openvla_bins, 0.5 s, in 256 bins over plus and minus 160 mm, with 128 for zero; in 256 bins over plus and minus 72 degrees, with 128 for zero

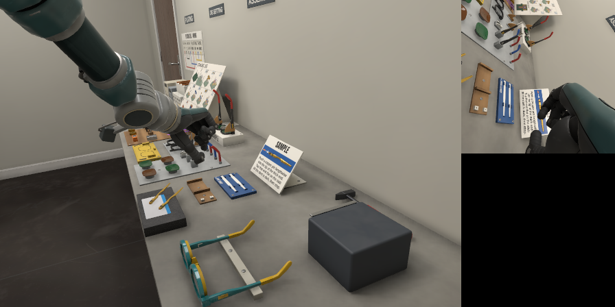R -52 2 682, 54 72 43, 9 -56 82, 9, tips 17 29 106, 18 63 108, 6 43 74, -10 40 66, -21 39 60. Base. Camera 382, -7 -93 -35

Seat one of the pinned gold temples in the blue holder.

114 130 139 117 111 120 13 128 130 128 129 128 128 128 128 128 128 128 128 128 128 128 128 128 128
